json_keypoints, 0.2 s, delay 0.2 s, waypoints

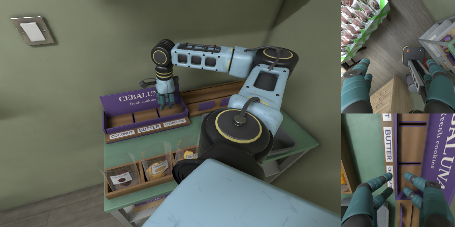R 342 -494 983, 1 0 -100, 71 -71 1, 22, tips 18 -19 131, 19 19 131, -19 19 131, -19 -19 131. L 329 318 1221, 0 0 -100, 0 -100 0, 112, tips 19 66 131, 19 -66 131, -19 -66 131, -19 66 131. Base. Head -62 46. Camera 90 -72 1431, 33 -61 -72, -88 -47 0
{"right": {"points": [340.4, -494.1, 1103.2, 327.2, -479.5, 983.0, 356.7, -509.0, 983.5], "thumb": [18.2, -18.9, 130.9], "index": [18.6, 18.9, 130.9], "middle": [-18.6, 19.3, 131.5], "ring": [-18.6, -19.2, 131.3]}, "left": {"points": [329.0, 318.5, 1341.1, 328.7, 252.5, 1221.2, 328.8, 384.2, 1221.0], "thumb": [18.6, 66.1, 131.1], "index": [18.6, -66.1, 131.0], "middle": [-18.6, -66.1, 131.0], "ring": [-18.6, 66.1, 131.0]}, "base": [0.0, 0.0, 0.000], "head": [-1.081, 0.801]}

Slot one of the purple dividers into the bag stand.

{"right": {"points": [264.0, -575.2, 1106.8, 250.9, -561.4, 986.4, 280.7, -591.5, 987.2], "thumb": [18.2, -19.7, 130.9], "index": [18.6, 19.3, 130.8], "middle": [-18.6, 20.2, 131.5], "ring": [-18.6, -20.0, 131.3]}, "left": {"points": [329.8, 318.8, 1340.7, 329.6, 252.9, 1220.8, 329.7, 384.6, 1220.7]}, "base": [0.0, 0.1, 0.000], "head": [-1.077, 0.802]}
